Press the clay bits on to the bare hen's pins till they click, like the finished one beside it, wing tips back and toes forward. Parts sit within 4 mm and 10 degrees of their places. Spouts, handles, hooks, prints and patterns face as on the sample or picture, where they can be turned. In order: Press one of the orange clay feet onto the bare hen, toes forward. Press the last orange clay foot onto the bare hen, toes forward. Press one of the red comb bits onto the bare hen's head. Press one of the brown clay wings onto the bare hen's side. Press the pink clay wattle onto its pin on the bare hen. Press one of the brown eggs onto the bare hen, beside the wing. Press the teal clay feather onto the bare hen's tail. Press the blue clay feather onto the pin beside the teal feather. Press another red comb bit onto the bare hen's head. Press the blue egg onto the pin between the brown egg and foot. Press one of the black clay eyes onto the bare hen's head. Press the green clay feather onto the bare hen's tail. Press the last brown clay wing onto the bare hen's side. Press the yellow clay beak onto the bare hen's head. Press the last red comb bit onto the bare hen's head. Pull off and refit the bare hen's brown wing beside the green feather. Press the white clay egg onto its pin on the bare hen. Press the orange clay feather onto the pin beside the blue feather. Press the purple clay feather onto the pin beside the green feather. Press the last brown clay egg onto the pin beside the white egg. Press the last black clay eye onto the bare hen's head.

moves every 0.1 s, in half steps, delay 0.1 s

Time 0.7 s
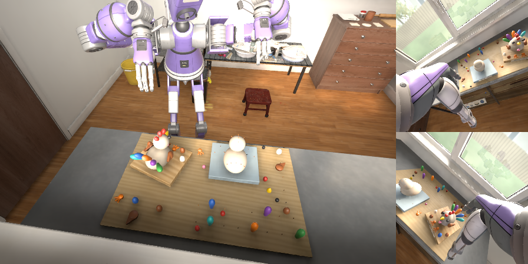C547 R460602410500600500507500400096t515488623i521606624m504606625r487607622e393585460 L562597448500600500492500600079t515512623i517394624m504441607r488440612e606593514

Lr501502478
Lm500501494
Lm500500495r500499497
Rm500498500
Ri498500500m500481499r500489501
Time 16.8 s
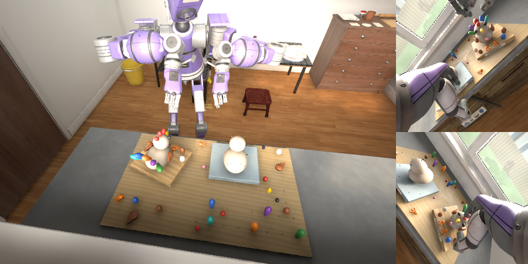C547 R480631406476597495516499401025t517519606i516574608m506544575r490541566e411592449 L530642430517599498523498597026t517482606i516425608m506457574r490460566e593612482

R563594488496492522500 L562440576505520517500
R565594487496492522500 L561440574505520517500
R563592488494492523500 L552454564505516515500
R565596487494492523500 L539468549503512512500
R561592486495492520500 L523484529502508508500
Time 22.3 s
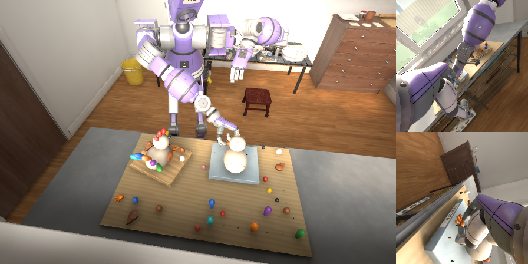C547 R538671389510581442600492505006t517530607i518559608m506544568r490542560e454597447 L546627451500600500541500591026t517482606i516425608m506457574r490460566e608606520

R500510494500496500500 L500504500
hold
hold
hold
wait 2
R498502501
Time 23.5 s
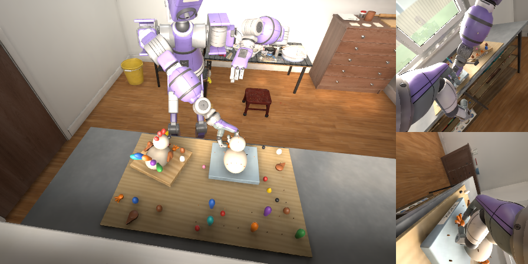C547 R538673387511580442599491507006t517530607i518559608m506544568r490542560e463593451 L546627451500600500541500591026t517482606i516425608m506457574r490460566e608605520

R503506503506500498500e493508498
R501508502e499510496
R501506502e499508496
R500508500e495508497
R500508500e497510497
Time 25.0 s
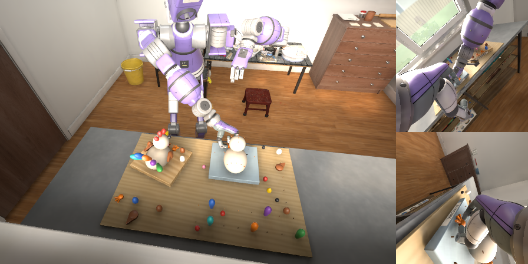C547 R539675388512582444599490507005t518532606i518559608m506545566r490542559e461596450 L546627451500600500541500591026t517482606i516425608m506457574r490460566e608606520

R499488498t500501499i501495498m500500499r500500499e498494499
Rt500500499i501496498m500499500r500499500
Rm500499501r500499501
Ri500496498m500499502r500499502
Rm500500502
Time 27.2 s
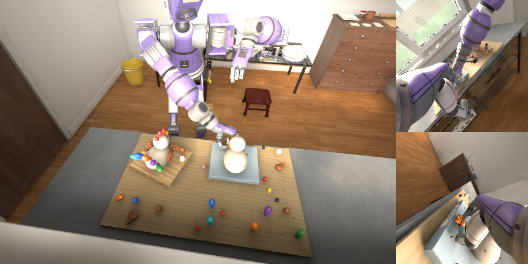C547 R539675388520587454598483511006t518531606i518559608m507544567r490541560e460598449 L546627451500600500541500591026t517482606i516425608m506457574r490460566e608605520

R500508500
R500508500
hold
hold
R500500500
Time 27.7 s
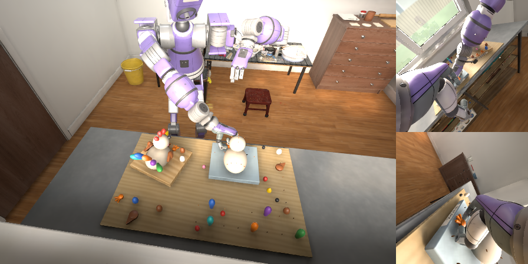C547 R539675388520587454598483510005t518531606i518559608m507544567r490541560e459600448 L546627451500600500541500591026t517482606i516425608m506457574r490460566e608605520

R500496500
R500492500t500502499i501495498m500500499r500501499
R501490502t499502499m500500498e491498497
R500492500t499501499i501496498m500500499e491498498
Rm500500501r500499501
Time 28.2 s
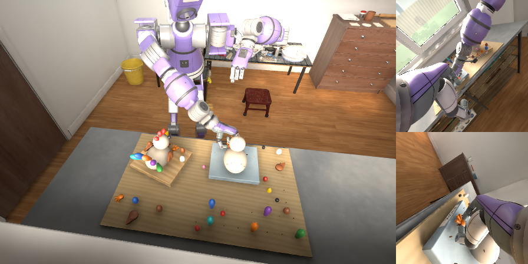C547 R539674388520587454598483511005t518531606i518559608m507544566r490542559e459599448 L546627451500600500541500591026t517482606i516425608m506457574r490460566e608605520

hold
Ri500496499
R500500500501500498500
R502500499506502492500
R503502497513502486500
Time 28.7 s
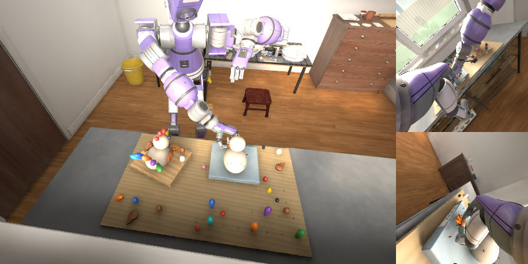C547 R539674388521587455598482510006t517531606i518559609m507544567r490541560e458599448 L546627451500600500541500591026t517482606i516425608m506457574r490460566e608605520

R503504497511502488500e486526496
hold
R500504500
R501506502
R500508500e494510500
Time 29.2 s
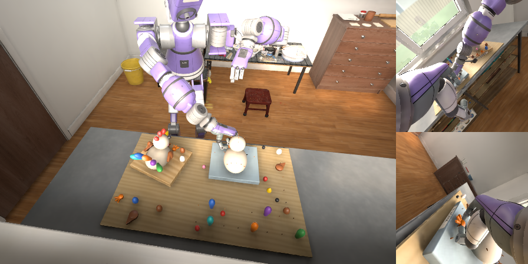C547 R540675388526588460597475508006t517531606i518559609m507544567r490541560e456604447 L546627451500600500541500591026t517482606i516425608m506457574r490460566e608605520

R500506500e493514496
R500508500
R500510500
hold
Ri501495497
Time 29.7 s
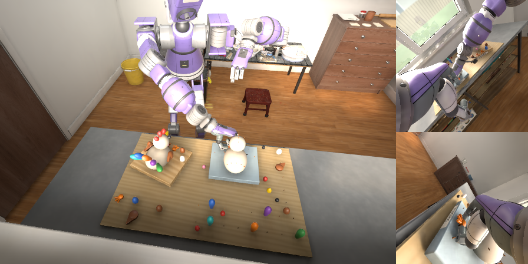C547 R540675387526588459597475508005t517531605i518559609m507544567r490541560e455606447 L546627451500600500541500591026t517482606i516425608m506457574r490460566e608605520

hold
Rt501501500m500500499r500501499
Rm500500498r500501498
R501500502
R501496502i501494498
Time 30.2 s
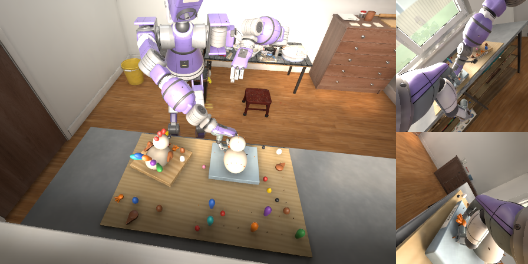C547 R540676387526588459597475508005t517532605i518559608m507544566r490542558e455606447 L546627451500600500541500591026t517482606i516425608m506457574r490460566e608605520

R500492500m500501499
R500490500t500500501i501496498
Rm500500501r500500501
Rt500500499m500499502
Rm500499502r500499502
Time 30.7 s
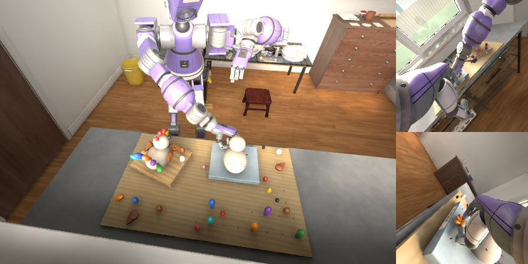C547 R540674388526588460597475508006t518530608i519559608m507544565r490542558e455604447 L546627451500600500541500591026t517482606i516425608m506457574r490460566e608605520

Rm500500502
hold
R500502500499502504500
R498504501498504507500
R500506500498504507500
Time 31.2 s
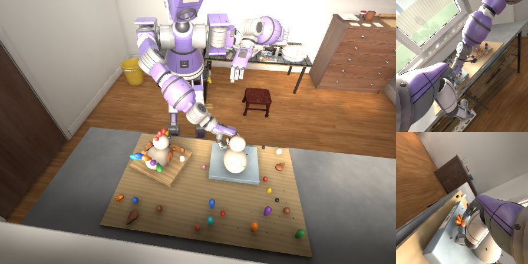C547 R540674388524588459597477507006t518530606i519559607m507544568r490541560e455604447 L546627451500600500541500591026t517482606i516425608m506457574r490460566e608605520

R500506500
R500506500
R498506501
R498508501
R500510500
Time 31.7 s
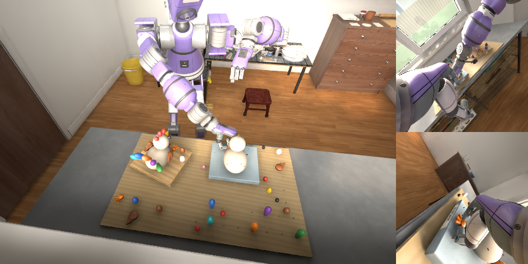C547 R539675388521588458598479506006t518530606i519559607m507544568r490541560e457603447 L546627451500600500541500591026t517482606i516425608m506457574r490460566e608605520

hold
hold
Rt500502500
Rm500500499r500501499
Rt500503499i500496499m500500498
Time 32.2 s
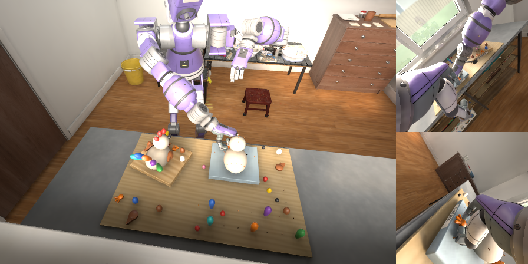C547 R539676388521588458598479506005t518531606i519559607m507544568r490541560e457603447 L546627451500600500541500591026t517482606i516425608m506457574r490460566e608605520

R499500498r500501498
R499496498m500500498
R500492500t500501499i501495498
R500490500t500500499i501496498
R500492500m500500501r500499501
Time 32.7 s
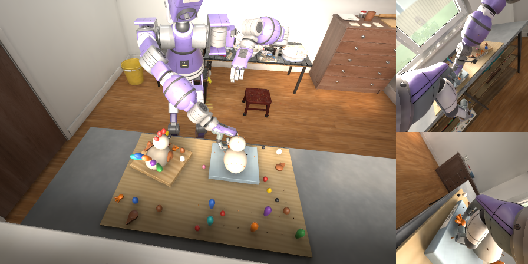C547 R539675388521588458598479506005t518531606i518559608m507544565r490542558e457603447 L546627451500600500541500591026t517482606i516425608m506457574r490460566e608605520

Rm500500502
Rm500500502r500499502
Rm500500502
R500500500502498499500
R501500498506496498500
R501502496512494499500
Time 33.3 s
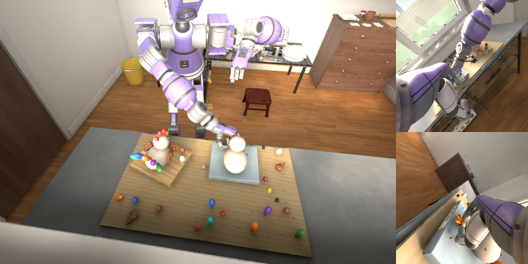C547 R539674388522589459598479506006t518531606i519559608m507544568r490541560e457602447 L546627451500600500541500591026t517482606i516425608m506457574r490460566e608605520

R501504496516492497500
R501504498516492497500
R501504498
R501504498504500499500
R499506496
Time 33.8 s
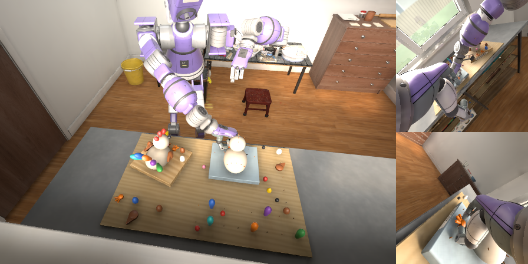C547 R540675388526592469597476509006t518531606i519559608m507544568r490541560e460607448 L546627451500600500541500591026t517482606i516425608m506457574r490460566e608605520

R499508496
R499510496t500502499i501496499m500500499r500501500
R499512496i501495498m500500498r500501499
R496514495t500503499r500501498
R496514495i500495498m500500498
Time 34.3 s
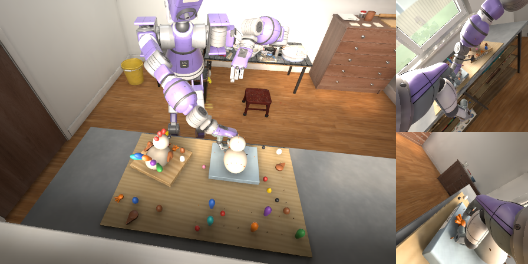C547 R540675388526591469597476510005t518531607i519559608m507544566r490542559e460608448 L546627451500600500541500591026t517482606i516425608m506457574r490460566e608605520

R496516495
hold
hold
R496510495
R496504495
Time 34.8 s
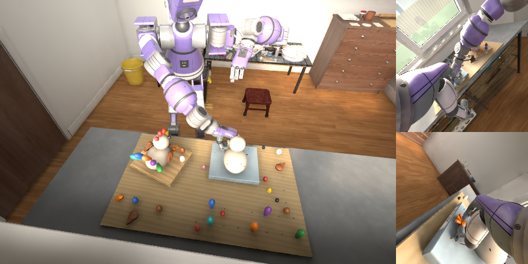C547 R540675388526591469596476510005t518531607i518559608m507544565r490542558e460608448 L546627451500600500541500591026t517482606i516425608m506457574r490460566e608605520

R496500495
R496496495
hold
hold
hold
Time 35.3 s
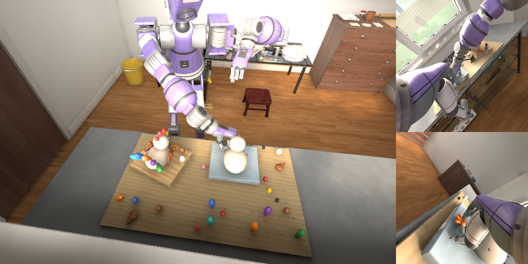C547 R540675388526592470597476510005t518531607i518559608m507544565r490542558e460608448 L546627451500600500541500591026t517482606i516425608m506457574r490460566e608605520

R495500497496502501500
R496500499490502503500
R496502501492502502500
R499504502t499500498i501496498
R501506502m500500501r500500501
R500506500500500500500t499500499m500500502
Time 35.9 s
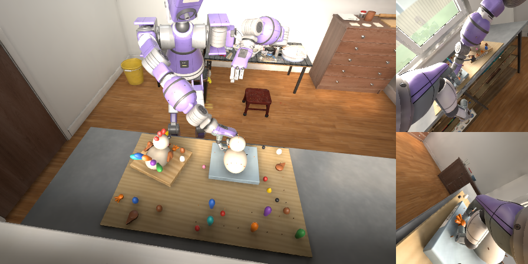C547 R539675387524591465597478509006t518531606i518559608m507544565r490542558e459605448 L546627451500600500541500591026t517482606i516425608m506457574r490460566e608605520

R500508500r500499502
R500508500m500500502
R500508500
Rt500502499
Rm500500499r500501500
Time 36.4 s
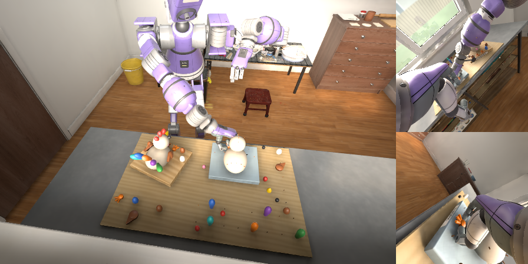C547 R539676387524590465597477510006t517530606i519559608m507544568r490541559e458606448 L546627451500600500541500591026t517482606i516425608m506457574r490460566e608605520

Rt500503498i501495498r500501499
Rm500500498
R501502502r500501499
R501496502t500502499m500500498
R500492500
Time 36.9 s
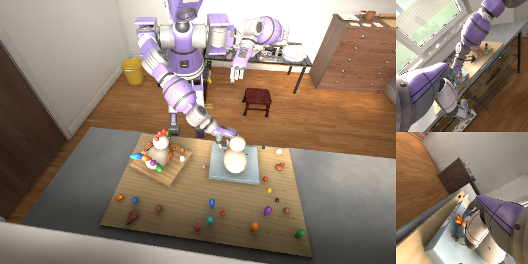C547 R539676388524590465597478510005t518531606i519559608m507544566r490542558e458606448 L546627451500600500541500591026t517482606i516425608m506457574r490460566e608605520

R500490500t500501499i500496498
Rt500500499m500500502r500499501
hold
Rm500500502r500499502
Rm500500502
hold
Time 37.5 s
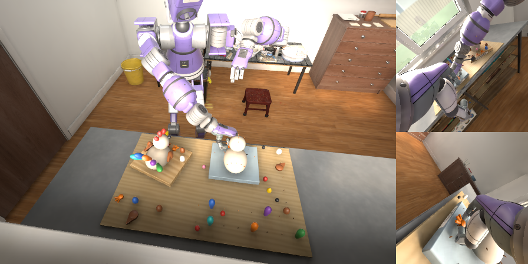C547 R539674388524591465597478510006t518530606i518559608m507544567r490541560e458604448 L546627451500600500541500591026t517482606i516425608m506457574r490460566e608605520

R498502501502500499500
R498504499506500500500
R498506499
R499504498
R498506501
R500508500
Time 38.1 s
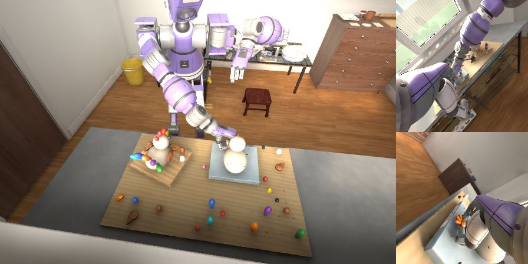C547 R539675388524592468597478509006t518530606i518559608m507544568r490541560e459606448 L546627451500600500541500591026t517482606i516425608m506457574r490460566e608605520

R499510498t500502499
R499510498m500500499
Ri501496498r500501499
Rt500502499i501495498m500500498
Rr500501498
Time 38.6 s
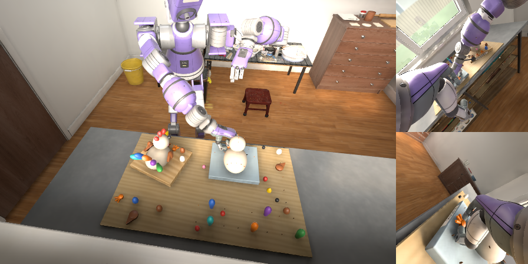C547 R539676388524591467597477509005t518531607i518559608m507544567r490542560e459606448 L546627451500600500541500591026t517482606i516425608m506457574r490460566e608605520

Rm500500498
R500508500
R500504500r500500499
R500498500
R499494498
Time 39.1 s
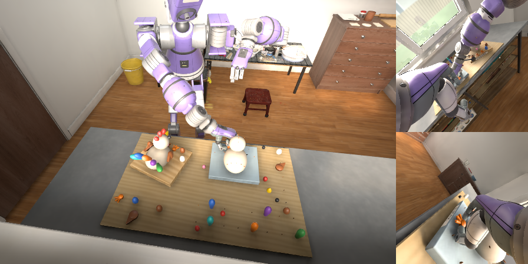C547 R539676388524591467597478509005t518531607i518559608m507544565r490542558e459606448 L546627451500600500541500591026t517482606i516425608m506457574r490460566e608605520

R500490500
R500492500i500496498
Rm500500501r500500501
Rt499501499m500500502r500499502
hold
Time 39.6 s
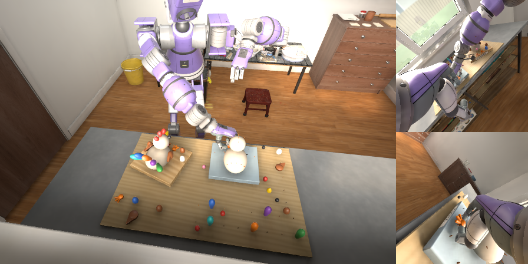C547 R539674388524592468597478509005t518531607i518559608m507544565r490542558e459605448 L546627451500600500541500591026t517482606i516425608m506457574r490460566e608605520

Rm500500502 L501502498
Rr500500501 L504510486499498502500
L510520472495498506500
L517534451492496509500
L522546433488496510500
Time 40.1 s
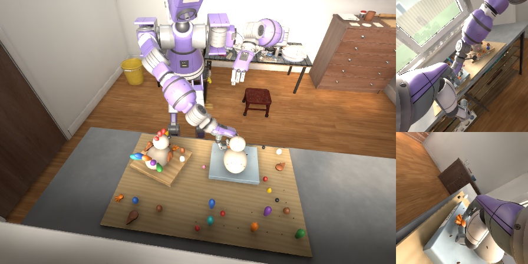C547 R539674388524592468597478509006t517531607i518559608m507544568r490542560e459605448 L547630447498600498540503592026t517482606i516425608m506457574r490460566e608606520

L525554422487494512500
L528558417485494513500
L528560417484494515500
L529560414484494515500e496518478
L529560414486494515500e493520471
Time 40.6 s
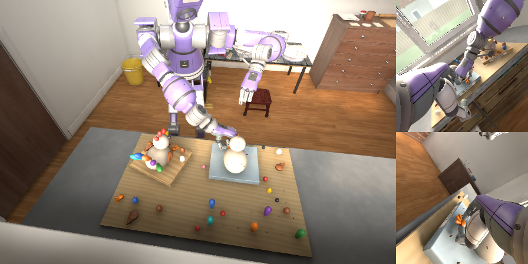C547 R539674388524592468597478509006t517531607i518559608m507544568r490542560e459605448 L554645424485598485534519592026t517482606i516425608m506457574r490460566e608611517

L528558417485494513500e492522467
L528562417483494513500
L528562417483494513500
L526562419485494513500
L523558429487494512500
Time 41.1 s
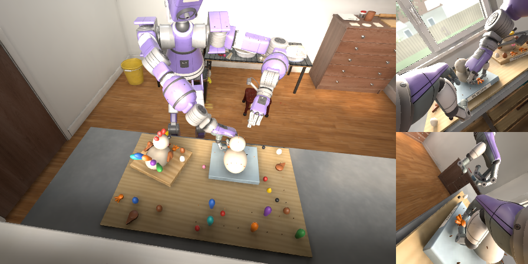C547 R539674388524592468597478509006t517531607i518559608m507544568r490542560e459605448 L560659405476593474527532591026t517482606i516425608m506457574r490460566e606617510

L517548445488496510500
L511534466492496507500
L506516484
hold
hold
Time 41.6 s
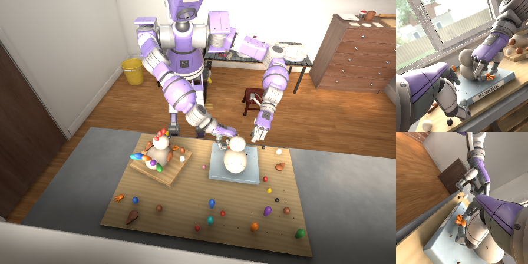C547 R539674388524592468597478509006t517531607i518559608m507544568r490542560e459605448 L563668395471590467523540589026t517482606i516425608m506457574r490460566e602624503

L500500500
R500500500498500501500
R502500499490500501500
R502500501480500504500
R503500503474502505500
R503500503473502506500
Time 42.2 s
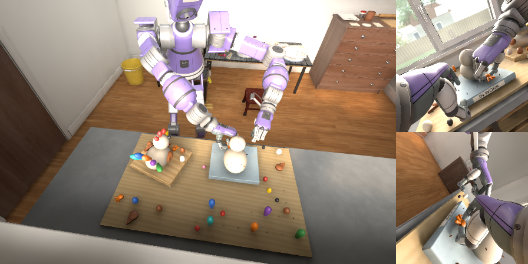C547 R539674387522588457598481511006t517531607i518559608m507544568r490542560e457602447 L563668395471590467523540589026t517482606i516425608m506457574r490460566e602624503

hold
R500498500494500502500
hold
R500500500
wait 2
R500502500
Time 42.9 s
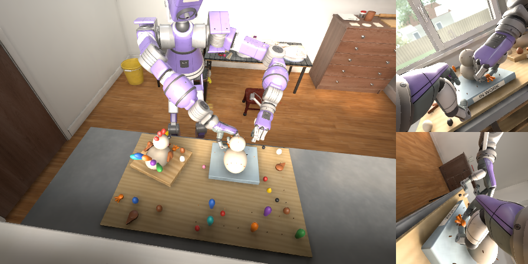C547 R539674387520585451598484512006t517531607i518559608m507544568r490542560e456601447 L563668395471590467523540589026t517482606i516425608m506457574r490460566e602624503

hold
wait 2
R502502499
hold
R500504500
R500504500
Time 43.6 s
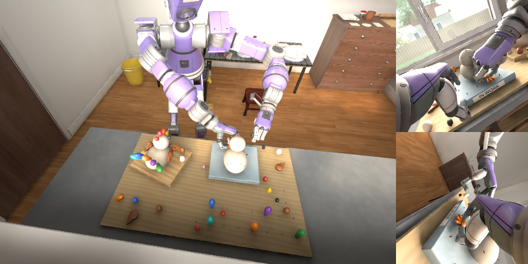C547 R539674387520585451598484512006t517531607i518559608m507544568r490542560e456602447 L563668395471590467523540589026t517482606i516425608m506457574r490460566e602624503

R500506500
R500506500
R500506500
R500504500
R500504500
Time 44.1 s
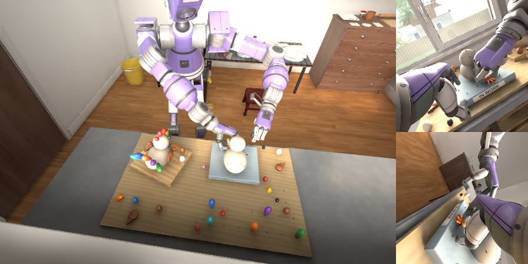C547 R539676387520585451598484512005t517531607i518559608m507544568r490542560e456603447 L563668395471590467523540589026t517482606i516425608m506457574r490460566e602624503

hold
hold
Ri500498499
Rt500500499i500499500
R500502500t500499500i500501500
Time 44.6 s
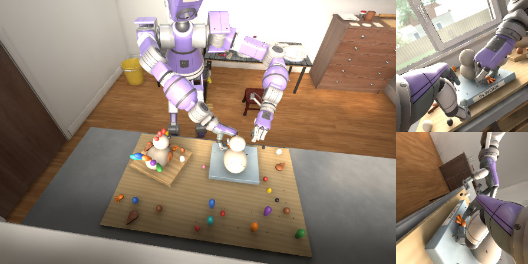C547 R539676387520585451598484512005t517531606i518559608m507544568r490542560e456603447 L563668395471590467523540589026t517482606i516425608m506457574r490460566e602624503

Rt500498500
Rt500497500i500501499
Rt500497501i500502500
Rt500495501i499504500
Rt500495501
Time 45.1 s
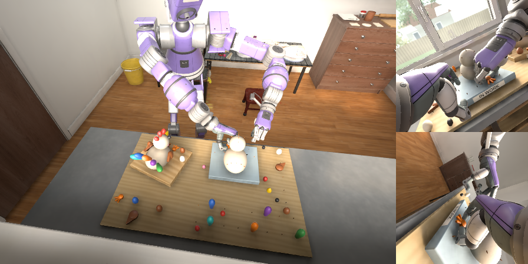C547 R539676387520585451598484512009t516529606i518562608m507544568r490542560e456603447 L563668395471590467523540589026t517482606i516425608m506457574r490460566e602624503

Rt500495501
Rt500496501
Rt501496501
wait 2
Rt501497502
hold
R498498499
R498492499
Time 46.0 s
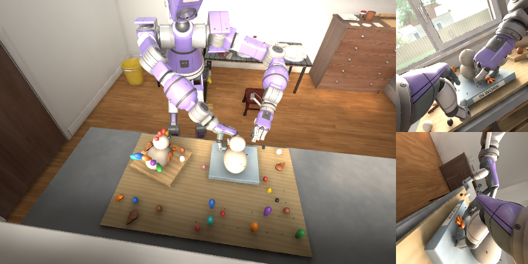C547 R540676387520585451598484512015t516525606i517565608m507544568r490542560e456603447 L563668395471590467523540589026t517482606i516425608m506457574r490460566e602624503

R499480498
R502470499t500501500i500502500m500500501r500500501
R502478499t500504499m500500504r500499503
R500492500t500505499i500501499m500500505r500499504
Rr500499504
